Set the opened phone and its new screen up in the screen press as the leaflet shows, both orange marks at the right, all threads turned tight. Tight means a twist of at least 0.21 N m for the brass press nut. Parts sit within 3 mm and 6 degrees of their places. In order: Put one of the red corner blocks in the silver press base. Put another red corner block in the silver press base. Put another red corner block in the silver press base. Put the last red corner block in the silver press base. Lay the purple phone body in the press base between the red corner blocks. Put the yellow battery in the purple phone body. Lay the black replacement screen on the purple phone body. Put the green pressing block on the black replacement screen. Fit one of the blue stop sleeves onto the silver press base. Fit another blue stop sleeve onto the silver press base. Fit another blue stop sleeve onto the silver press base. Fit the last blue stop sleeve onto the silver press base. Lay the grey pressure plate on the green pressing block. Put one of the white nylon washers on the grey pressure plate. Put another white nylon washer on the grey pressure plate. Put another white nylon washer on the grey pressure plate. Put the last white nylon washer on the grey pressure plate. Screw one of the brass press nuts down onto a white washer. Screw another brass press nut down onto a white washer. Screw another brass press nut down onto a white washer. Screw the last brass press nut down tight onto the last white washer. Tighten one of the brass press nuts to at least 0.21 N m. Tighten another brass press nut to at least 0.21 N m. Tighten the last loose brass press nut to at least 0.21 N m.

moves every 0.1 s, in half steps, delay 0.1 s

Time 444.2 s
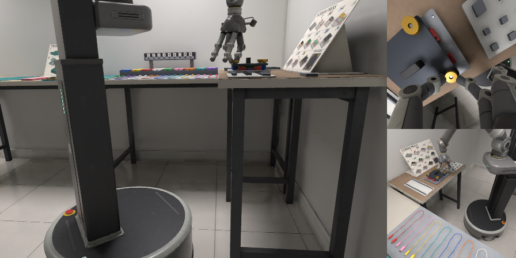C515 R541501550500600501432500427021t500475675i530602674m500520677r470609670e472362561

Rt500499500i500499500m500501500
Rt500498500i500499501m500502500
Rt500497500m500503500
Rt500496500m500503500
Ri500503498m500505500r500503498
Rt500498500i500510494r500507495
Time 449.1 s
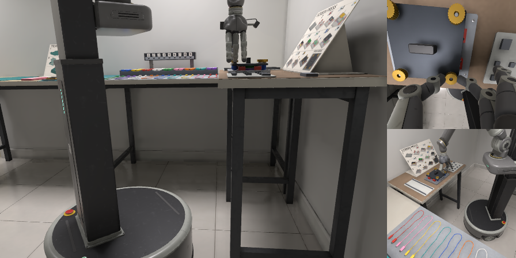C515 R542501549500600500494500400024t500475675i530600674m500522678r470599675e476358552

Ri500498501r500499500
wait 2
R500498500500508500500i500498501r500498501
R500498500500520500500
R500500500500528500500
R500500500500530500500
R502500500500530500500
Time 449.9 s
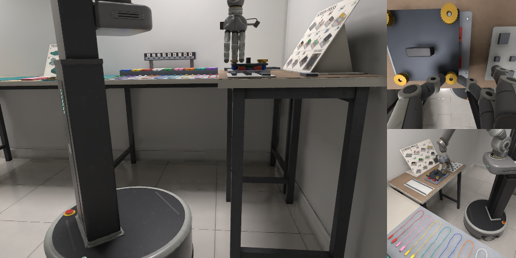C515 R542501549500600500481500402024t500474675i530598675m500522678r470597676e476359554

R502500498500530500500
R500498498500532500500
R500498498500532500500
R500500498500530500500
R500500500500530500500
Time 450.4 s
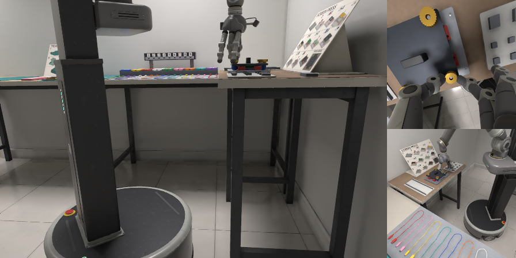C515 R542501549500600500453500412024t500474676i530598675m500521678r470596676e474360558

R500500500500530500500
R500500500500530500500
R502500498500530500500
R502500498500530500500
R500500498498530500500
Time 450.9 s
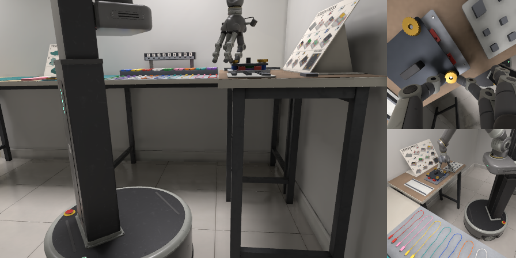C515 R541501549500600501430500429023t500475676i530598675m500521677r470596676e472362561

R500500498498530500500
R502500498500532500500
R502500496500532500500
R502500494500522500500
hold
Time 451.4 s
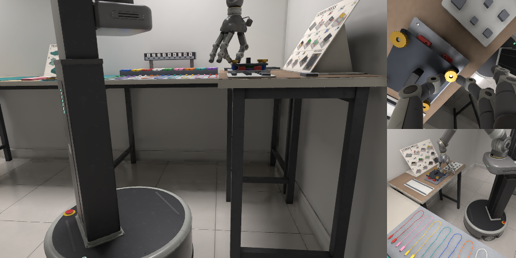C515 R541501550499600501412500452022t500475676i530598675m500520677r470596676e470365566

hold
R503500492498506500500
R500500494498524500500i500499500m500487495r500499500
R500500496500540500500
R500500496500546500500
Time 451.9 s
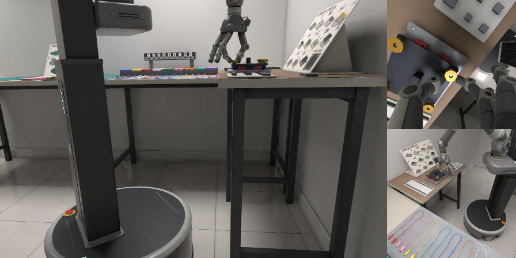C515 R541501551499600501407500463021t500475676i530597676m500519677r470596676e469366567

R500500496498548500500t500511496i500498501r500499500
R500500496498548500500
R500500496500544500500
R499500492500526500500m500491497
hold
